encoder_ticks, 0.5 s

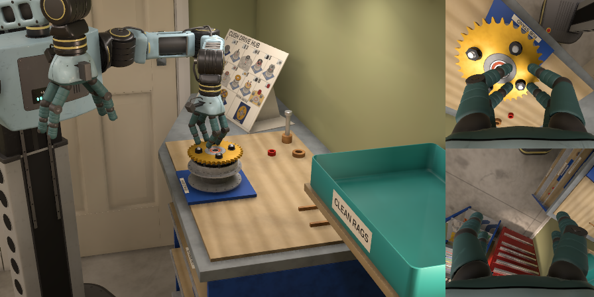R joints 132 17 -126 49 -47 102 114, 560 -191 372, 0 0 -100, 0 100 0, 112, tips 19 -66 131, 19 66 131, -19 66 131, -19 -66 131. L joints 77 75 -73 121 -88 92 -128, 405 286 137, 1 -7 -100, -99 -12 0, 22, tips 19 20 131, 19 -19 131, -19 -20 131, -19 20 131. Torso joints 717. Base. Camera 1507 -717 785, -66 63 -41, 69 72 0
3550,2239,613,2610,1515,3206,3346,112,19,-66,131,19,66,131,-19,66,131,-19,-66,131,2919,2906,1218,3423,1041,3093,590,22,19,20,131,19,-19,131,-19,-20,131,-19,20,131,717,0,0,2048

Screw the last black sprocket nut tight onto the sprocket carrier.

3551,2240,613,2612,1515,3204,3347,112,19,-66,131,19,66,131,-19,66,131,-19,-66,131,2904,2907,1235,3418,983,3094,1449,24,19,20,131,19,-20,131,-19,-20,131,-19,20,131,717,0,0,2048
